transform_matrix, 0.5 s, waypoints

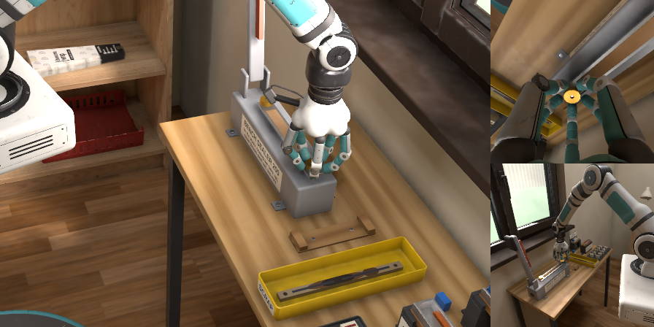R 566 -252 109, 0 0 -100, 92 -39 0, 33, tips 0 -25 147, 23 -8 147, 14 20 147, -15 20 147, -24 -8 147. Base. Camera -294 -1063 1051, 50 59 -63, 80 -60 7
matrix: 0.389 0.921 0.003 0.566 0.921 -0.389 -0.001 -0.252 0.000 0.003 -1.000 0.109; gripper: 0.033; thumb: 0.000 -0.025 0.147; index: 0.023 -0.008 0.147; middle: 0.014 0.020 0.147; ring: -0.015 0.020 0.147; little: -0.024 -0.008 0.147
base: 0.000 0.000 0.000

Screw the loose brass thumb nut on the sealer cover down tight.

matrix: -0.607 0.794 0.000 0.566 0.794 0.607 0.003 -0.252 0.002 0.002 -1.000 0.109; thumb: 0.000 -0.024 0.147; index: 0.024 -0.008 0.147; middle: 0.014 0.019 0.147; ring: -0.014 0.020 0.147; little: -0.023 -0.008 0.147
